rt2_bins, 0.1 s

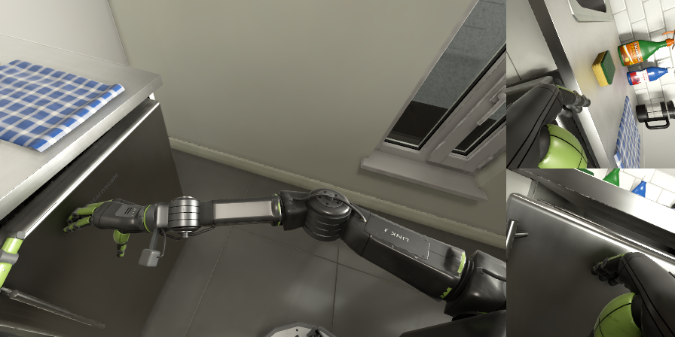R 601 291 835, 21 59 -78, 65 51 57, 96, tips 15 -12 123, 21 106 124, 4 106 125, -12 106 122, -28 104 102. L 497 359 1060, 95 -29 12, -31 -86 40, 96, tips 15 12 123, 21 -106 124, 4 -106 125, -13 -107 122, -28 -104 102. Camera 243 169 1359, 50 -43 -75, -58 -81 8

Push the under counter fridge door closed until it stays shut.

0 131 131 128 129 126 126 0 128 128 128 128 128 128 128 128 128 128 128 128 128 128 128 128 128 128 128 128 128 0 128 128 128 128 128 128 128 128 128 128 128 128 128 128 128
